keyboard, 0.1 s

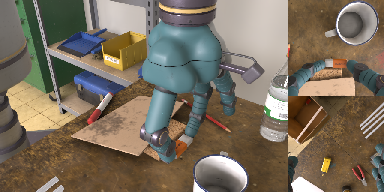R -474 184 78, 0 100 0, 100 0 9, 202, tips 0 -119 232, 37 116 235, 0 116 235, -37 116 235. L 60 362 410, 0 100 -1, -62 0 -78, 56, tips 0 43 232, 37 -142 223, 0 -41 234, -37 -142 223. Camera 436, -2 54 84, 100 3 0

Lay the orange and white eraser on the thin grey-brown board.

L> x15
